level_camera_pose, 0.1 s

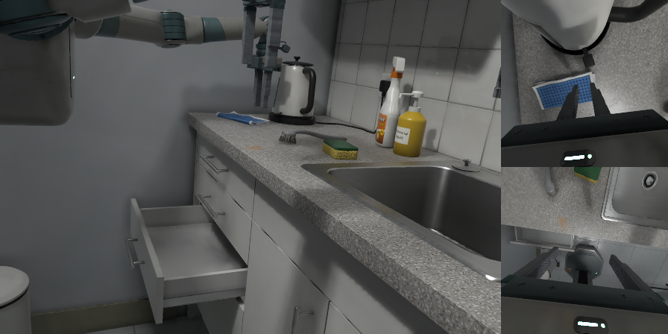R 19 26 983, 0 100 0, 37 0 -93, 128. L 51 186 1499, 0 100 0, 64 0 -77, 28. Camera 1168, 2 27 96, 100 -9 0
R505506496500600500537500407128 L513547625500600500564500423028

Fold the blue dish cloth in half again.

R505507496500600500537500407128 L513548625500600500566500425028
